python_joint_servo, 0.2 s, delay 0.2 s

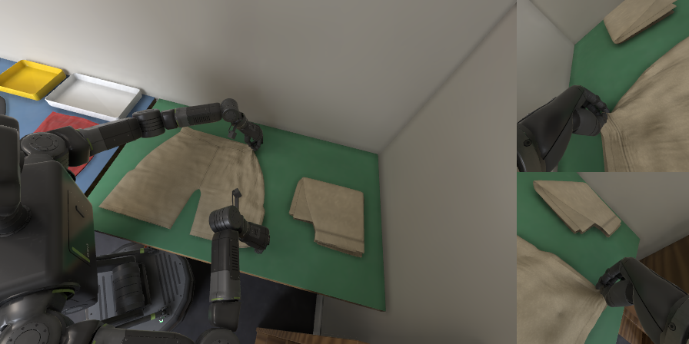R joints 83 30 -85 102 -139 96 -82, 545 -124 45, 0 0 -100, 88 -47 -1, 0, tips 15 54 118, 22 54 125, 3 57 125, -12 50 122, -27 52 110. L joints 70 32 -48 56 64 -62 -13, 693 276 32, 0 1 -100, -91 42 1, 0, tips 16 -51 119, 22 -60 126, 2 -56 125, -12 -51 122, -27 -53 109. Torso joints 217. Base. Camera 372 -326 885, 29 46 -84, 92 -38 11
right.servo_j([1.442, 0.523, -1.481, 1.781, -2.422, 1.677, -1.438])
right.gripper.move(0.000)
right.move_thumb(0.015, 0.054, 0.118)
right.move_index(0.022, 0.054, 0.125)
right.move_middle(0.003, 0.057, 0.125)
right.move_ring(-0.012, 0.050, 0.122)
right.move_little(-0.027, 0.052, 0.110)
left.servo_j([1.226, 0.556, -0.830, 0.975, 1.110, -1.088, -0.233])
left.gripper.move(0.000)
left.move_thumb(0.016, -0.051, 0.119)
left.move_index(0.022, -0.060, 0.126)
left.move_middle(0.002, -0.056, 0.125)
left.move_ring(-0.012, -0.051, 0.122)
left.move_little(-0.027, -0.053, 0.109)
torso.move(0.217)
base.move(0.000, 0.000, 0.000)

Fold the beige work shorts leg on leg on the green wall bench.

right.servo_j([1.494, 0.509, -1.448, 1.834, -2.361, 1.763, -1.424])
right.move_thumb(0.020, 0.077, 0.103)
right.move_index(0.019, 0.032, 0.114)
right.move_middle(0.005, 0.045, 0.120)
left.servo_j([1.246, 0.573, -0.822, 1.011, 1.111, -1.129, -0.212])
left.move_thumb(0.021, -0.078, 0.101)
left.move_index(0.019, -0.032, 0.113)
left.move_middle(0.004, -0.045, 0.119)
left.move_ring(-0.012, -0.050, 0.122)
left.move_little(-0.027, -0.052, 0.109)
